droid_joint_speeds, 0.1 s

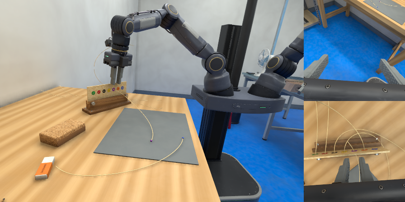R joints 101 33 60 72 -51 75 -85, 225 -702 918, -9 -11 -99, -69 73 -2, 20. L joints -1 17 -5 128 66 35 57, 408 76 937, 32 -73 -60, -88 -46 10, 110. Torso joints 462. Camera 963 -636 1077, -94 12 -31, 11 99 7

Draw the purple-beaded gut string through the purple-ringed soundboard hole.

[0.04, 0.25, 0.02, -0.30, -0.14, 0.08, -0.25, 0.82, 0.02, 0.03, 0.01, 0.00, 0.03, -0.01, -0.05, 0.00, 0.008]
